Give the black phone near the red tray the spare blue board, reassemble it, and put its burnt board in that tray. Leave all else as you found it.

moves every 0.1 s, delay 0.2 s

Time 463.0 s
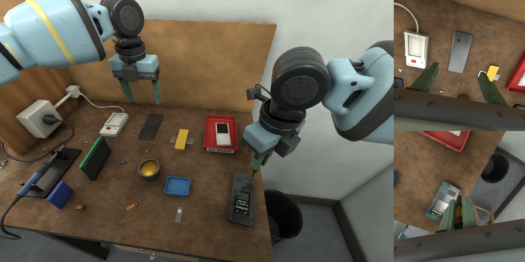C546 R537584308499600501594500535011e607533275 L461577359500600500599500487076e411528300 E508545

R501504499498553500500e500499500
R501504499498553499500e500497500
R500504499499553499500e500498500
R500504499499553499500e500498500
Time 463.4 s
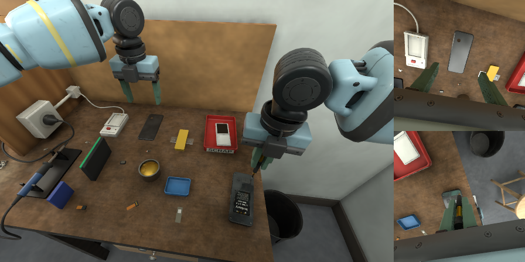C546 R537584308499600501590501457011e607532274 L461577359500600500599500487076e411528300 E508545

R500504499499553500500e499496500
R500504499498553500500e499496500
R500504499498554500500e500499500
R500504499499554500500e500499500
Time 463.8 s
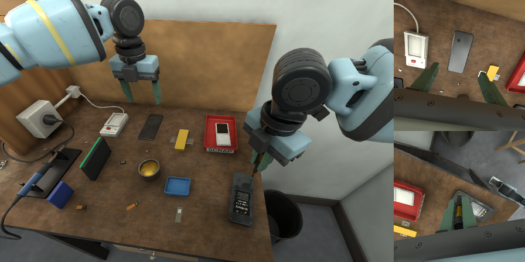C546 R537584308499600501532501405011e607530274 L462577359500600500599500487076e411528300 E508545

R500504499499553500500e499497500
R500504499499553500500e499496500
R500504500499553500500e497496501
R500504500499553500500e497496501
